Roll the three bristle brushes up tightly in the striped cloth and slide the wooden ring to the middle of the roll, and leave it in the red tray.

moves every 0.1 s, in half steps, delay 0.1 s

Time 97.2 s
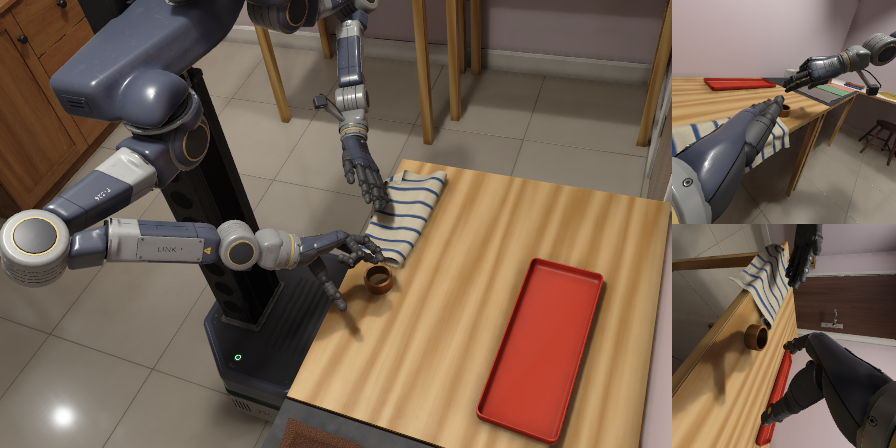C547 R472732423562567459555500584096t515488623i523605625m506606626r490540566l479539560e362661398 L462743486451559436436526572029t555396574i527356597m505347602r482355597l460376584e477704615

L526484449493474497500
L519488463496482498500l500499499
L509494482499490498500
L504498495499496498500
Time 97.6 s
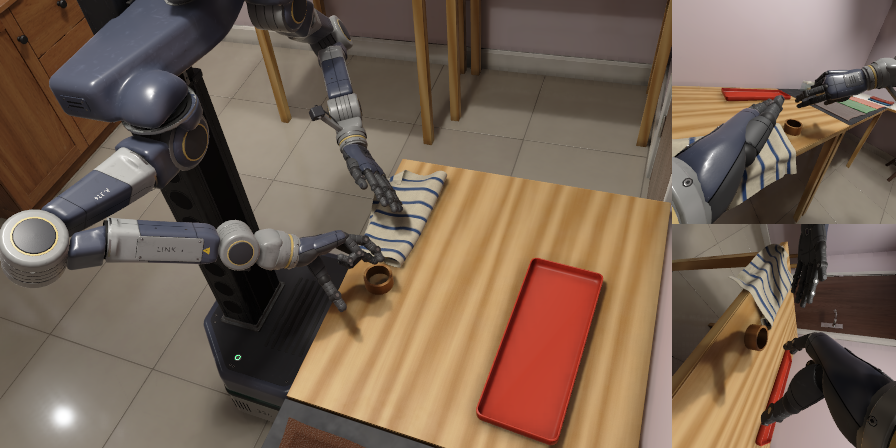C547 R472732423562567459555500584096t515488623i523605625m506606626r490540566l479539560e362661398 L468740476464557426425530559029t555396574i527356597m505347602r482355597l460377586e459723607

Ll500499498
hold
hold
Ll499499499
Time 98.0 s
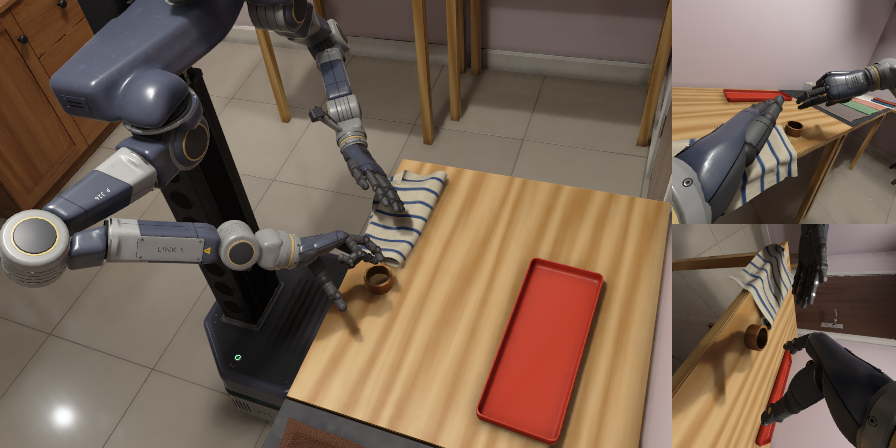C547 R472732423562567459555500584096t515488623i523605625m506606626r490540566l479539560e362661398 L469740475465557426425530559029t555396574i527356597m505347602r482355597l460378586e457725606

Ll499498498
hold
Ll500498498
hold
hold
Ll500501500
Ll500501501
Ll500501501
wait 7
L505504489500494500500
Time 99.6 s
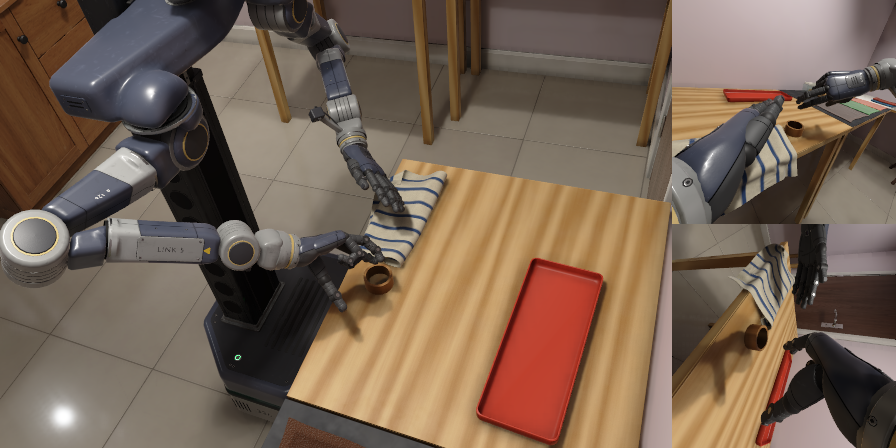C547 R472732423562567459555500584096t515488623i523605625m506606626r490540566l479539560e362661398 L469740475465557426425530559029t555396574i527356597m505347602r482355597l460377585e457725606

L512510475500486500500e462536465
L518518459500480500500e456546445
L523522448500474500500e471544435
L524520450500476500500e489536440
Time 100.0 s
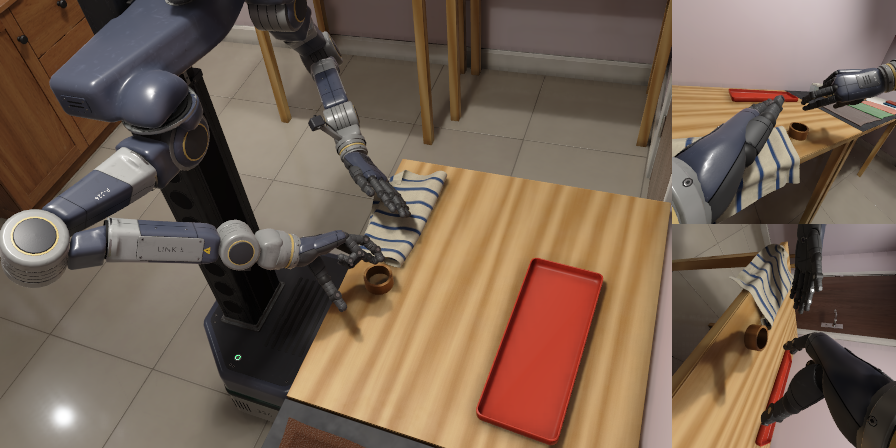C547 R472732423562567459555500584096t515488623i523605625m506606626r490540566l479539560e362661398 L471742470471557423420530552029t555396574i527356597m505347602r482355597l460377585e450731599

L519516461499480498500e494526451
L512516478499488498500e494514470
L503516491500494500500e498504487
L500516500e502500496
